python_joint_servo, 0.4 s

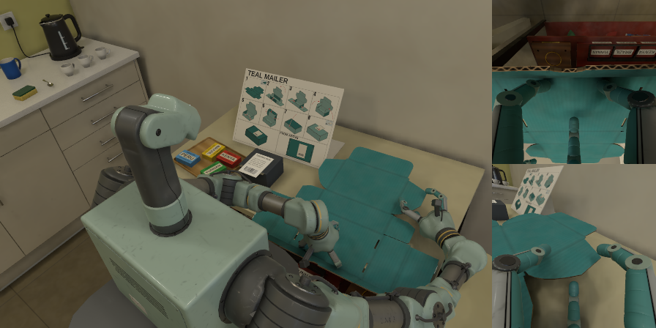R joints 44 20 -25 37 138 -61 27, 719 -174 73, 63 77 -14, 69 -63 -35, 80, tips 0 -48 146, 41 24 146, -42 24 146. L joints 52 8 -81 104 75 -126 73, 454 -34 19, 38 2 -92, -52 83 -20, 80, tips 0 48 146, 42 -25 147, -41 -24 147. Torso joints 399. Base. Camera -177 -408 951, 53 56 -63, 66 -74 -11
right.servo_j([0.774, 0.349, -0.439, 0.650, 2.406, -1.058, 0.472])
right.gripper.move(0.080)
right.move_thumb(0.000, -0.048, 0.146)
right.move_index(0.041, 0.024, 0.146)
right.move_middle(-0.042, 0.024, 0.146)
left.servo_j([0.912, 0.140, -1.408, 1.821, 1.314, -2.201, 1.278])
left.gripper.move(0.080)
left.move_thumb(0.000, 0.048, 0.146)
left.move_index(0.042, -0.025, 0.147)
left.move_middle(-0.041, -0.024, 0.147)
torso.move(0.399)
base.move(0.000, 0.000, 0.000)

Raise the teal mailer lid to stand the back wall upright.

right.servo_j([0.778, 0.320, -0.481, 0.740, 2.323, -0.942, 0.531])
right.move_index(0.042, 0.024, 0.146)
left.servo_j([0.929, 0.138, -1.387, 1.789, 1.371, -2.190, 1.243])
left.gripper.move(0.081)
left.move_index(0.042, -0.026, 0.146)
